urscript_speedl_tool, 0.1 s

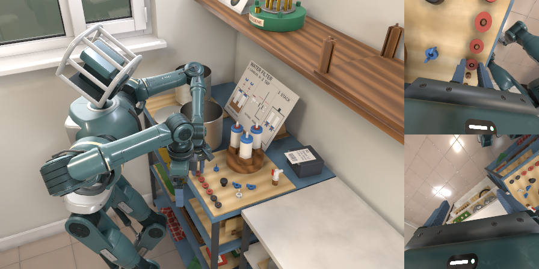R -56 758 783, 0 100 0, 6 0 100, 110. L -18 1074 1208, 0 100 0, -91 0 -42, 27. Base. Camera 1108, 0 59 81, 100 0 0

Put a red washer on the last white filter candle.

speedl(in_tool([0.000, 0.000, 0.000, 0.00, 0.00, 0.00]), a=5) # right
rq_move(0) # right
speedl(in_tool([0.014, -0.104, -0.152, 0.00, 0.00, 0.00]), a=5) # left
rq_move(216) # left
set_base([0.000, 0.000, 0.00])
